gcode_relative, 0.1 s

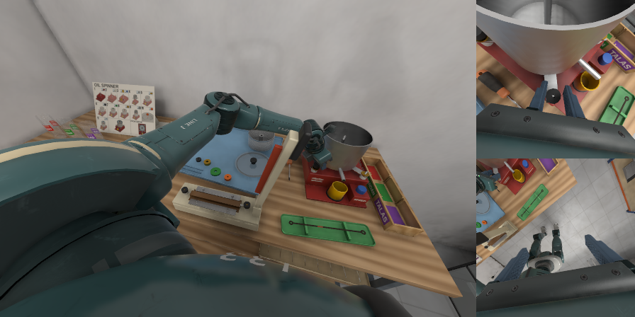R 370 -193 1387, 0 0 -100, 0 -100 0, 110. L 666 88 963, 44 -29 -85, -55 -83 0, 31. Base. Head 39 43. Camera 94 52 1422, 57 47 -68, 63 -77 0

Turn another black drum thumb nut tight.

T2 G91 G1 X-9.3 Y8.1 Z-0.2
M100 (base) 0.1 -0.2 -0.1
